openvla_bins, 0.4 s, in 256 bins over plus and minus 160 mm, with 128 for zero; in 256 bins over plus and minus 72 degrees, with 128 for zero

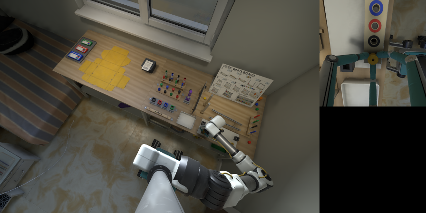R 383 211 1208, 0 36 93, -80 56 -22, 21, tips 0 -16 199, 15 8 199, -14 9 199. Base. Camera 1254, -1 -36 -93

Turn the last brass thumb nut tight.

128 128 128 127 159 210 9 128 128 128 128 128 128 128 128 128 128 128 128
